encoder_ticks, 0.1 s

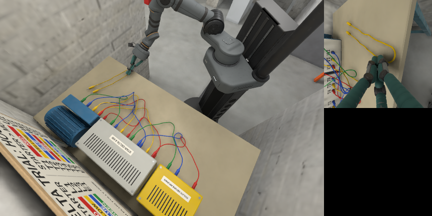R joints 70 -49 59 111 -41 -46 -127, 626 -189 24, 67 28 -69, 3 -93 -36, 2. Torso joints 816. Base. Camera 585 518 831, -13 -43 -90, -97 25 3
2847,1494,2718,3311,1585,1523,598,2,816,0,0,2048

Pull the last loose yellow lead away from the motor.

2874,1490,2716,3340,1583,1501,580,0,816,0,0,2048
